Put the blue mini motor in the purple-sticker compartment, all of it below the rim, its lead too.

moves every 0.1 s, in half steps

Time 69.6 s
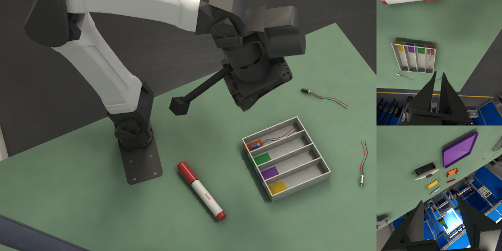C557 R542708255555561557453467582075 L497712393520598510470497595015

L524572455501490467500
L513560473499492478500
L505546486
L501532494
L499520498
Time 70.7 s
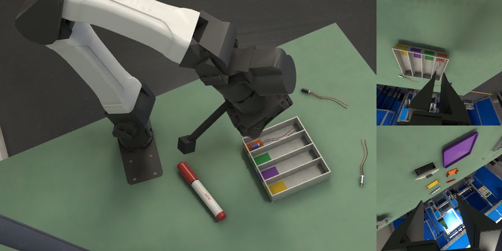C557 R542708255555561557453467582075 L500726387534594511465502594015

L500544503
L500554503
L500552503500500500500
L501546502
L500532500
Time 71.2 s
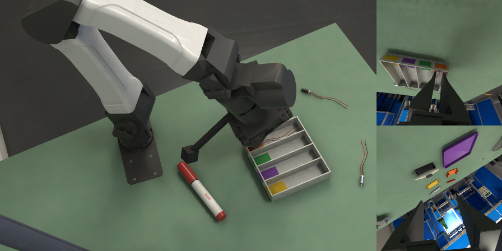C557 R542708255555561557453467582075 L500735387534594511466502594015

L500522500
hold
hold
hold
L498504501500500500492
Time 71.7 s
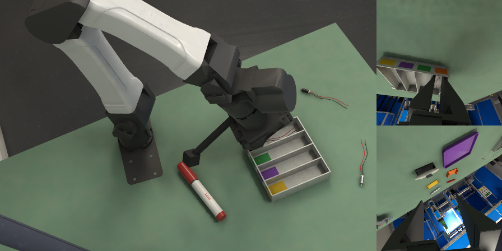C557 R542708255555561557453467582075 L501737387534594511466502594015

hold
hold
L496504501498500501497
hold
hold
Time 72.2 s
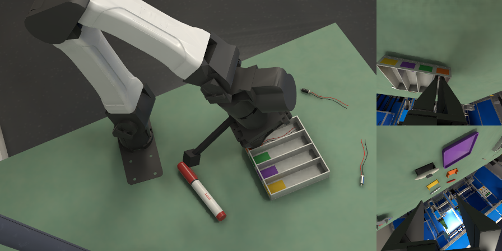C557 R542708255555561557453467582075 L501737387534593510465502594006

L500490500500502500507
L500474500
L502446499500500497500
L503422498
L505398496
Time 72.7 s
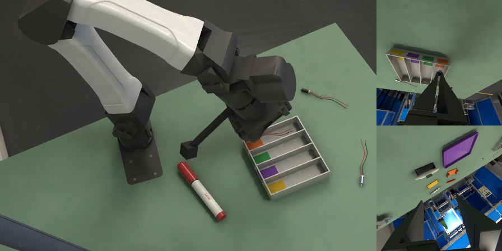C557 R542708255555561557453467582075 L501728387535593510466502594007

L507392490
L517416465501500502500
L527450443
L533482433
L533498441
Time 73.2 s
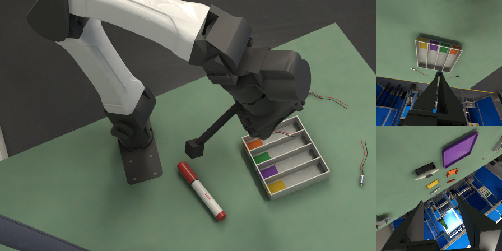C557 R542708255555561557453467582075 L505715379535593511466502594006

L525502457
L517502473
L511500484
L507500490
L505500494
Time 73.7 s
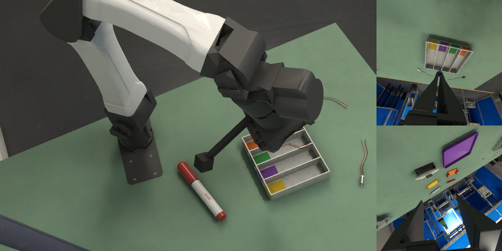C557 R542708255555561557453467582075 L508716373534593511466502594006

hold
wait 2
L500510500499500498500
L496524501498502501500
L490550500
L487568502500504503500
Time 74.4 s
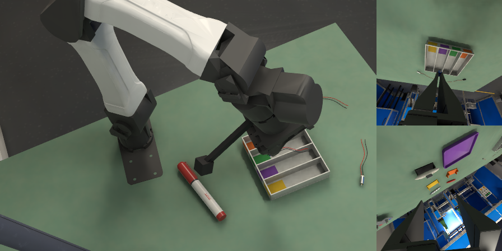C557 R542708255555561557453467582075 L508720373534594510467502594006

L488578501
L490578497
L494570499
L494558499
L494542499
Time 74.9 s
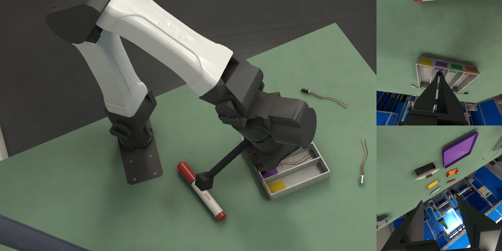C557 R542708255555561557453467582075 L506735373533594510467502594006

L496526498
hold
L499508498
L497506500501498502500
L496506498
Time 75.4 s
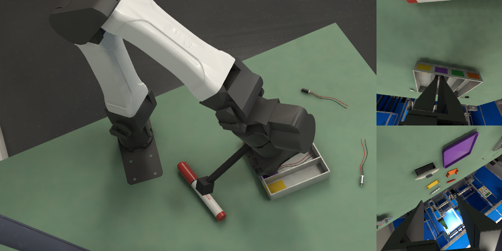C557 R542708255555561557453467582075 L506737373534594510467502594006

hold
L497506500500500503510
L497506500500500503506
hold
hold
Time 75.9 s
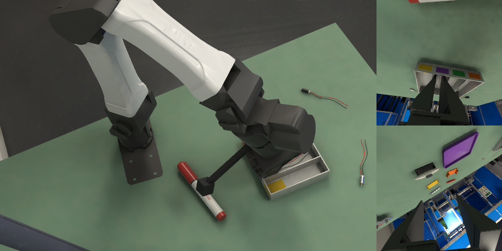C557 R542708255555561557453467582075 L506737373534594510467502594012

L496502501
L496490498498500501500
L498474497
L500450497499500498500
L503426498
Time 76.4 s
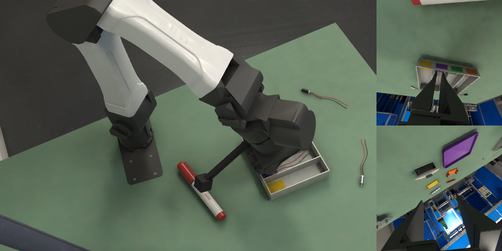C557 R542708255555561557453467582075 L506734373533594510467502594012

L497410500
L490402503
L485410506
L483424507
L485444506
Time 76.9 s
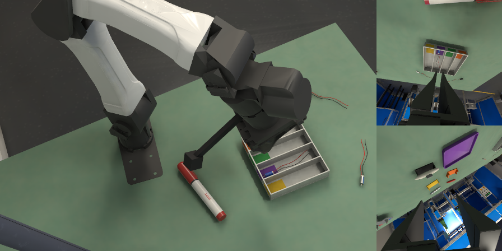C557 R542708255555561557453467582075 L504715374534594509467502594012

L488460504500500500533
L493476500
L497484500
hold
hold
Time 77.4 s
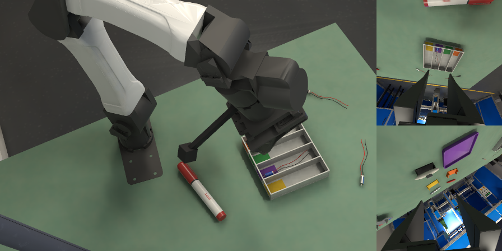C557 R542708255555561557453467582075 L502711374533594510467502594045

hold
hold
hold
hold
hold
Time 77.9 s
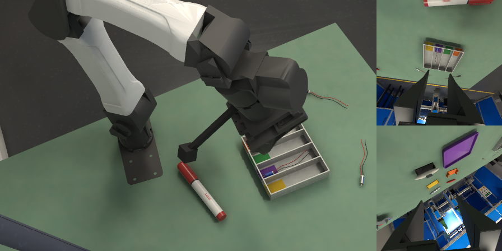C557 R542708255555561557453467582075 L502711374533594510467502594045

hold
hold
hold
hold
hold
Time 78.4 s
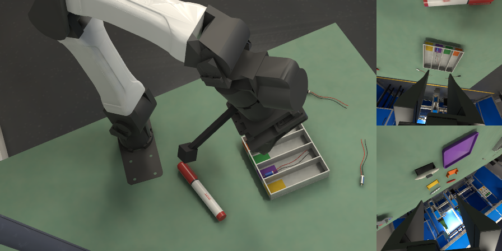C557 R542708255555561557453467582075 L502711374533594510467502594045

done
